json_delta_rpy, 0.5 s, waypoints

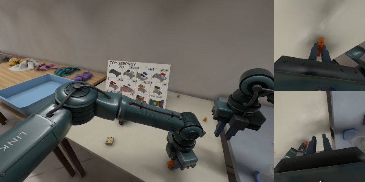R 342 -332 151, 0 0 -100, -49 -87 0, 21. L 320 -173 31, 0 -1 -100, -99 -11 1, 14. Base. Camera 119 -8 491, 84 -7 -53, -8 -100 0

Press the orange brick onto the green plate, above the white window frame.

{"right": {"position": {"x": -0.3, "y": 0.1, "z": 0.3}, "rotation": {"roll": -0.7, "pitch": 0.3, "yaw": 0.0}}, "left": {"position": {"x": 35.4, "y": 34.2, "z": 100.5}, "rotation": {"roll": 0.3, "pitch": -0.4, "yaw": 21.6}, "grip": 0.00}, "base": {"forward": 0.3, "left": 0.1, "turn_left": 0.0}}
